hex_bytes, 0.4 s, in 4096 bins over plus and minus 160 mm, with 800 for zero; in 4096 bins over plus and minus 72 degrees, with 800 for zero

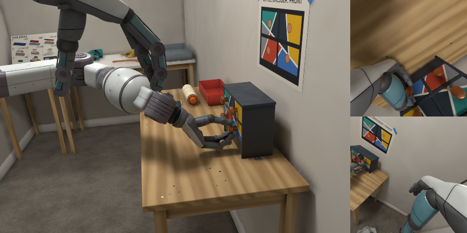R -110 122 458, 0 100 0, 99 0 10, 119, tips 21 -14 152, 30 130 154, 6 130 155. L 148 449 953, 99 0 13, 0 -100 -4, 25, tips 21 -35 153, 34 -81 154, 8 -81 154. Base. Camera 536, -3 38 93, 100 7 0

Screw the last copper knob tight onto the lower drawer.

80080080080080080000080080080080080080080080080080B7F47FB7FD803301C277FE8187FF7FC7FA7F38007F980D800800800
